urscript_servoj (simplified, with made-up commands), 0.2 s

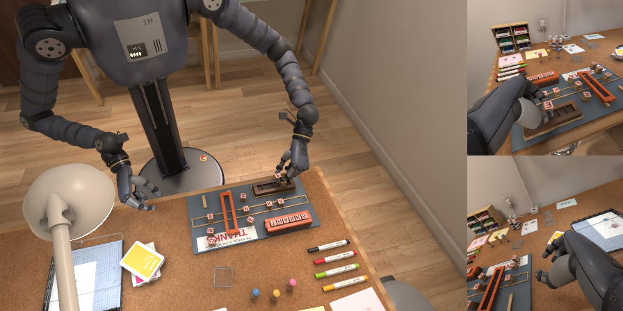R joints -18 31 -25 128 -22 -46 113, 439 -149 124, 54 61 -58, 75 -66 0, 15, tips 15 26 124, 15 67 125, 6 43 74, -10 40 66, -21 39 60. L joints 18 52 -32 88 94 -40 -11, 526 248 81, -7 -55 -83, -95 29 -11, 4, tips 15 -34 124, 15 -62 125, 7 -45 63, -10 -42 56, -22 -42 51. Torso joints 734. Base. Camera 864 -123 811, -53 30 -79, 49 87 0
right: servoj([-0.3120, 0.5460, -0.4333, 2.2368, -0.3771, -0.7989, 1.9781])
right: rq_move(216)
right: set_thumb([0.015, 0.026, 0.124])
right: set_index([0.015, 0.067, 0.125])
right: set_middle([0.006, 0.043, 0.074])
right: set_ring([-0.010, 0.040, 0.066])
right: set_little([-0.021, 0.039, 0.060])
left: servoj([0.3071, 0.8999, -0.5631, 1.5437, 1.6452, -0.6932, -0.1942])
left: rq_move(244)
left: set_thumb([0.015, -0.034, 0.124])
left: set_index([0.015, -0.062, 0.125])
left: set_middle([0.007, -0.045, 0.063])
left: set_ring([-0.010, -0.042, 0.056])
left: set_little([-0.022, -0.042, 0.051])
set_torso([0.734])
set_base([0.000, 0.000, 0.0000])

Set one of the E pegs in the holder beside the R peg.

right: rq_move(217)
right: set_index([0.015, 0.068, 0.125])
right: set_little([-0.021, 0.040, 0.059])
left: servoj([0.2861, 0.9017, -0.5589, 1.5600, 1.6272, -0.6535, -0.1863])
left: rq_move(255)
left: set_thumb([0.017, -0.047, 0.120])
left: set_index([0.017, -0.048, 0.120])
left: set_ring([-0.010, -0.043, 0.056])
set_base([0.000, 0.000, 0.0002])
